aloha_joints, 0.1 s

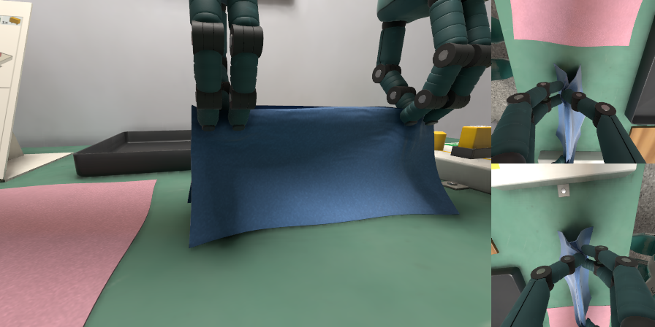R joints 139 95 -92 135 -68 85 70, 373 -239 97, 0 1 -100, -100 5 1, 0, tips 0 9 140, 12 20 145, -12 19 145. L joints 128 35 -68 109 -78 96 101, 377 -51 97, 0 0 -100, 100 -3 0, 0, tips 0 -8 141, 12 -22 145, -12 -21 146. Torso joints 330. Base. Head -14 14. Camera 179 -23 101, 94 -24 -25, -25 -97 0
[2.230, 0.610, -1.180, 1.894, -1.353, 1.681, 1.767, 0.00, 0.000, -0.008, 0.141, 0.012, -0.022, 0.145, -0.012, -0.021, 0.146, 2.432, 1.655, -1.599, 2.358, -1.194, 1.489, 1.227, 0.00, 0.000, 0.009, 0.140, 0.012, 0.020, 0.145, -0.012, 0.019, 0.145, 0.330, 0.000, 0.000, 0.000, -0.248, 0.251]

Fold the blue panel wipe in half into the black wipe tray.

[2.260, 0.613, -1.156, 1.873, -1.317, 1.706, 1.759, 0.00, 0.000, -0.031, 0.122, 0.012, 0.003, 0.136, -0.012, 0.004, 0.135, 2.486, 1.657, -1.593, 2.334, -1.144, 1.529, 1.208, 0.00, 0.000, 0.030, 0.123, 0.012, -0.003, 0.135, -0.012, -0.006, 0.135, 0.330, 0.000, 0.000, 0.000, -0.248, 0.251]
